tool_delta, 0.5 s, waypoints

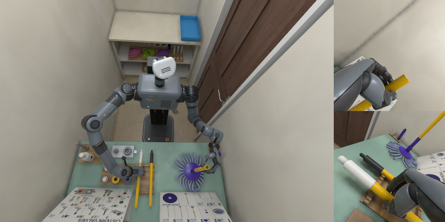R -135 1174 65, -5 100 0, 100 5 2, 14, tips 16 33 123, 25 63 124, 6 63 124, -14 63 121. L 264 826 58, -83 -1 -56, -56 -2 83, 14, tips 17 -30 122, 25 -60 123, 6 -60 125, -14 -62 121. Base. Camera 2051, 6 90 44, 100 -6 0

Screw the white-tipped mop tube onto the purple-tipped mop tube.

R497525400485487481486t509550466i497470485m500483493r501491497 L498492482500499499486t507454471i498524488m500522488r501512495 B500500500
